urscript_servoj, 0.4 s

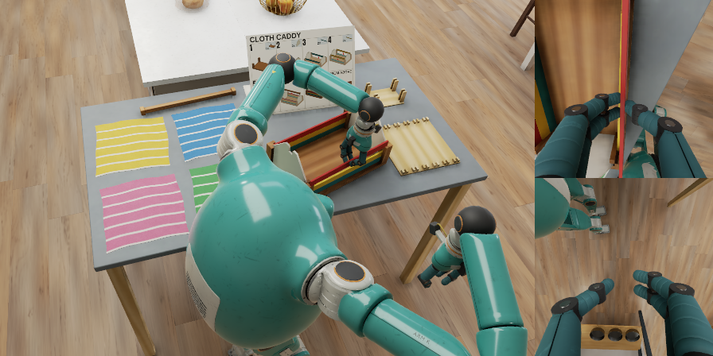R joints 82 101 -43 135 122 -99 67, 259 -295 1123, 0 0 -100, 99 -11 0, 26, tips 0 -22 146, 12 21 146, -12 21 147. L joints 85 62 -69 114 93 -93 163, 402 187 985, -1 8 -100, 5 -100 -8, 0, tips 0 8 145, 12 -10 146, -12 -9 147. Torso joints 488. Base. Camera -376 -515 2090, 35 53 -77, 87 -50 5
servoj([1.4253, 1.7546, -0.7508, 2.3596, 2.1347, -1.7221, 1.1701]) # right
rq_move(202) # right
set_thumb([0.000, -0.022, 0.146]) # right
set_index([0.012, 0.021, 0.146]) # right
set_middle([-0.012, 0.021, 0.147]) # right
servoj([1.4869, 1.0828, -1.2057, 1.9834, 1.6298, -1.6305, 2.8426]) # left
rq_move(255) # left
set_thumb([0.000, 0.008, 0.145]) # left
set_index([0.012, -0.010, 0.146]) # left
set_middle([-0.012, -0.009, 0.147]) # left
set_torso([0.488])
set_base([0.000, 0.000, 0.0000])

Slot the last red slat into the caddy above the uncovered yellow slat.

servoj([1.4834, 1.0826, -1.2071, 1.9872, 1.6262, -1.6278, 2.8456]) # left
set_thumb([0.000, -0.014, 0.134]) # left
set_index([0.012, 0.008, 0.138]) # left
set_middle([-0.012, 0.009, 0.138]) # left
set_base([0.000, 0.000, 0.0001])
